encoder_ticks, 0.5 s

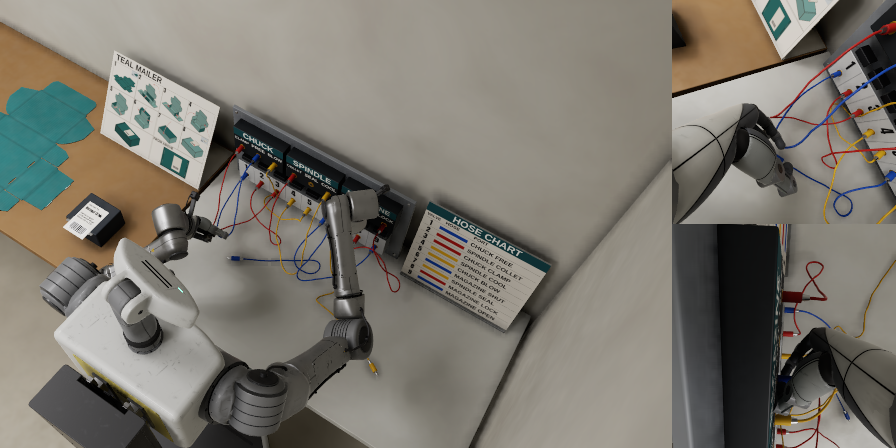R joints 48 16 -24 89 42 -99 166, 754 -58 201, 50 71 -50, -22 -45 -87, 3, tips 18 37 120, 19 63 123, 7 49 67, -11 46 60. L joints 5 28 -22 138 20 -98 138, 512 203 129, 44 -70 -56, -23 -69 68, 12, tips 16 -31 122, 18 -71 123, 7 -47 80, -11 -44 71. Torso joints 774. Base. Camera -201 -482 1715, 49 23 -84, 53 -84 8
2597,2232,1780,3065,2527,923,3941,3,18,37,120,19,63,123,7,49,67,-11,46,60,2106,2367,1800,3615,2278,931,3618,12,16,-31,122,18,-71,123,7,-47,80,-11,-44,71,774,0,0,2048

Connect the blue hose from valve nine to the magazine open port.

2581,2263,1799,3131,2554,880,3961,19,15,24,123,18,71,124,7,48,79,-11,44,70,2219,2341,1582,3571,2217,968,3486,12,16,-31,122,18,-71,124,7,-47,80,-11,-44,71,775,0,0,2048
